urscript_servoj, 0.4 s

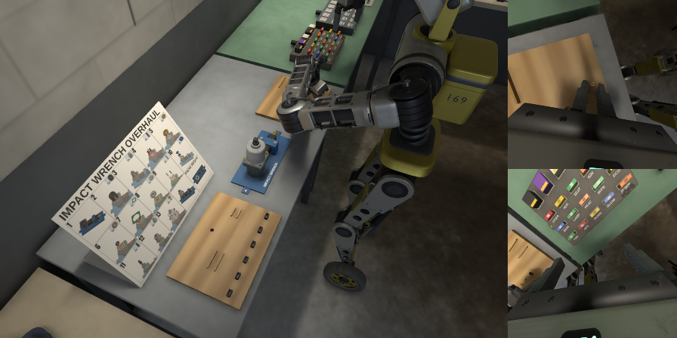R joints 104 93 -101 115 -89 93 -128, 329 -431 189, 0 0 -100, -50 -87 0, 110. L joints 64 6 -90 87 -98 65 137, 330 -128 38, -23 -39 -89, -86 50 0, 17. Torso joints 481. Base. Camera 131 927 911, 25 -56 -79, -91 -41 0
servoj([1.8146, 1.6236, -1.7592, 2.0058, -1.5586, 1.6225, -2.2335]) # right
rq_move(0) # right
servoj([1.1171, 0.1052, -1.5727, 1.5124, -1.7030, 1.1414, 2.3881]) # left
rq_move(216) # left
set_torso([0.481])
set_base([0.000, 0.000, 0.0000])

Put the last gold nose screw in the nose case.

servoj([1.1084, 0.1047, -1.5786, 1.5055, -1.7111, 1.1311, 2.3861]) # left
set_base([0.000, 0.000, 0.0001])
